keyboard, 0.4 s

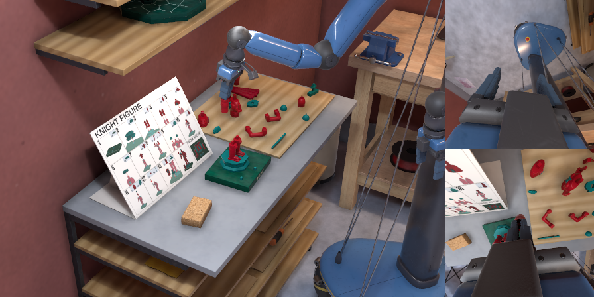R 14 1091 1899, -18 98 11, 50 0 87, 8. L 633 1160 1584, 7 100 2, -34 1 94, 78. Base. Camera 2170, 0 57 82, 100 -1 0

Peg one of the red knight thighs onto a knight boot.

R> d15 r2 s88 q2 x8
